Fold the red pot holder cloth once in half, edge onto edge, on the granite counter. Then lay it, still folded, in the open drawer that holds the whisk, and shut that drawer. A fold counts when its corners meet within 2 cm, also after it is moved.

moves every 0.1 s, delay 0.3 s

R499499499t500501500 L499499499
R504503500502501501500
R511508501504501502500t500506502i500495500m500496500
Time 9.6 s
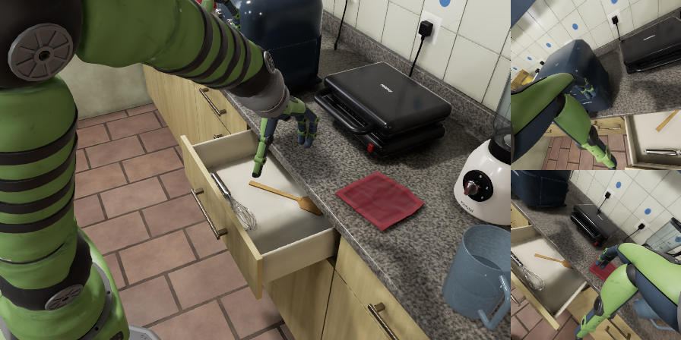C539 R512630418500600500570500572118t515472641i523610644m506610644e456526326 L473617524500600500430500428118t515527641i523390644m506390644e368534473

R521517504508502504500t500506502i500497500m500497500
R530524505511503506500t500506502i500495500m500495500
R532526505512504507500t500506500i500495500m500491500
R529523504511503506500m500495500 L499499500
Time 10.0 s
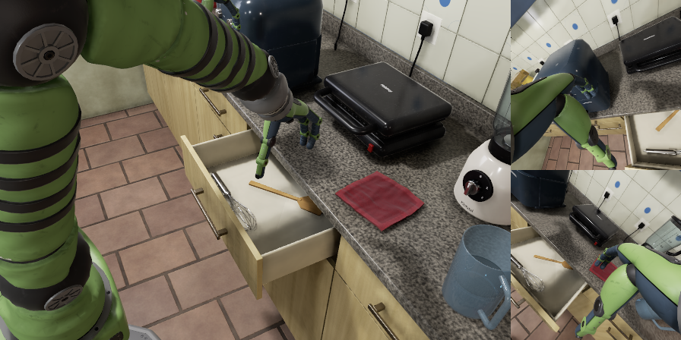C539 R514631419498600502570500571117t515476642i523608644m506609644e457526327 L473617523500600500430500428118t515527641i523390644m506390644e368534473

R524519503509503505500t500503500i500495500m500495500
R522516502508503504500t500502500i500495500m500496500
R520516502508503504500t500504501i500498500m500498500
R525519504508503503500t500502500i500498500m500498500
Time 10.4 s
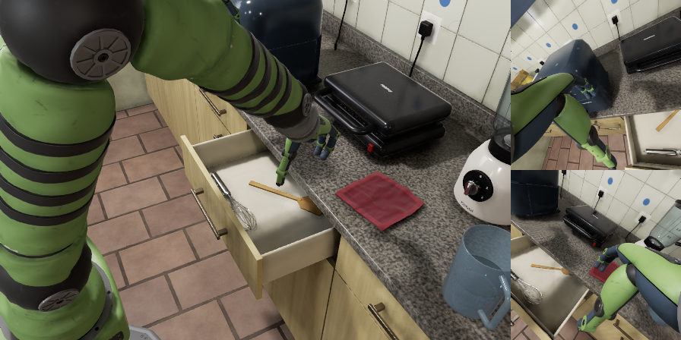C539 R523639422491599514573497569104t515483643i523602644m506601644e465528332 L473617524500600500430500428118t515527641i523390644m506390644e368534473

R533526506508504502500t499501502i500495500m500495500
R534529508505505500500t500502499i500490500
R529525508501504497500t500504499i500495500m500495500
R520518507498504495500t500505499i500495500m500495500
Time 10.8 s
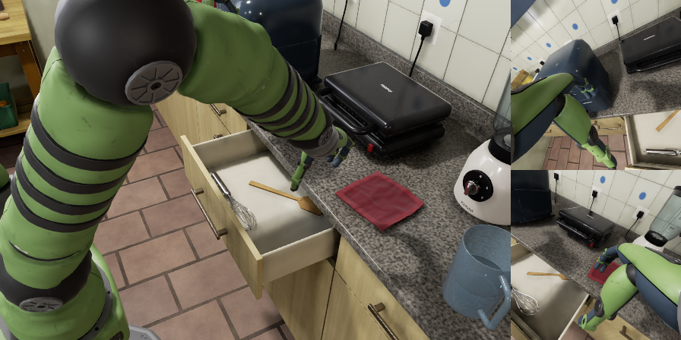C539 R531645423487596523575494566097t516486643i523599644m506598644e475533332 L473617524500600500430500428118t515527641i523390644m506390644e368534473

R515513505495503493500m500495500e503499534
R514512504494503493500e500498535
R517514505493504492500t500509499i500495500m500495500
R520518507492504491500t500499500i500499500m500499500
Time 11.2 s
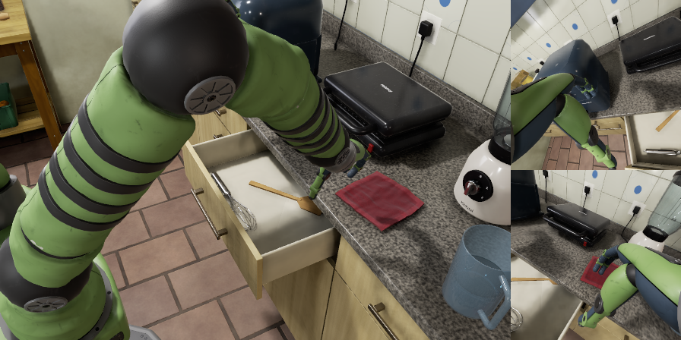C539 R540653426490596525578491562089t515487646i523591644m506591644e485538337 L473617523500600500430500428118t515527641i523390644m506390644e368534473

R523520509491505489500t500503501i500496500m500498500
R524519509490505489500t500502500i500497500m500497500e498506556
R522518508491505490500t500509501i500495500m500495500e497508552
R515512505493503492500t500508501i500495500m500495500
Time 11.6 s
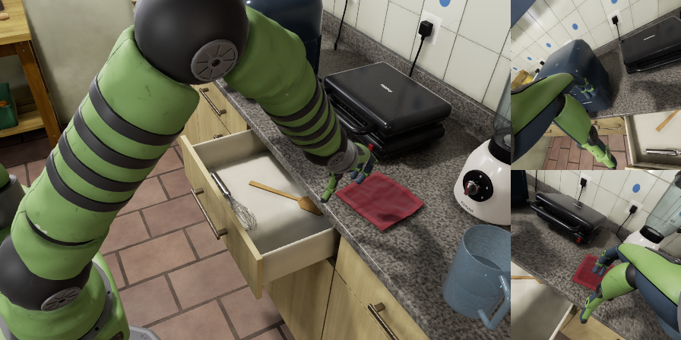C539 R547659428499598518580489560080t515492644i523587644m506587644e485538349 L473617524500600500430500428118t515527641i523390644m506390644e368534473

R508507502t500504501m500496500
Rt500501500i500499500m500499500
Rt500505501i500496499m500497499
Rt500499500i500499500m500499500
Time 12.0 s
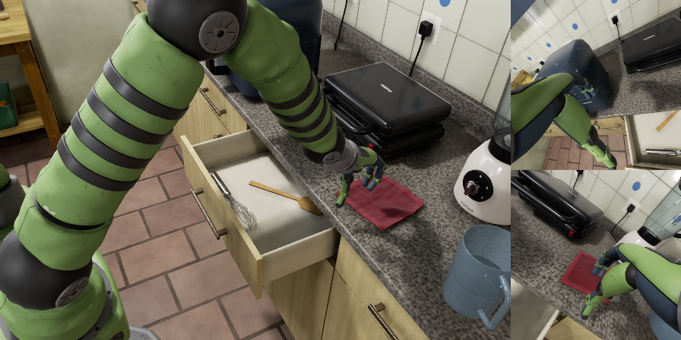C539 R554665430510599509581487557068t515499645i523582644m506582644e484540365 L473617524500600500430500428118t515527641i523390644m506390644e368534473

Rt500504501i500497500m500498500
Rt500499500i500501501m500500501
Ri500501500
R498498499
hold
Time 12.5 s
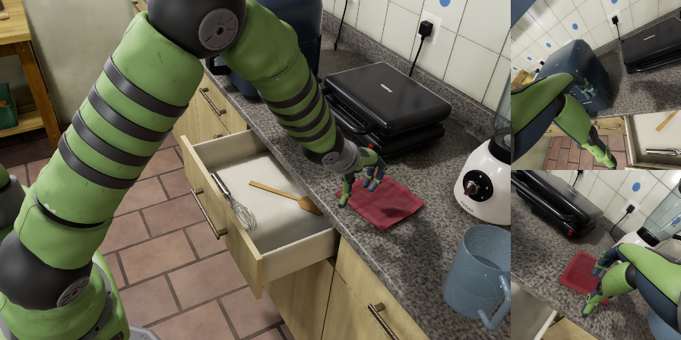C539 R555665430512599508581486557063t515502645i523579644m506580644e484540368 L473617524500600500430500428118t515527641i523390644m506390644e368534473

hold
hold
R500505500498500504500i500499500m500498499
R502513500495500507500t500504500i500496500m500496499
R505521499492500512500
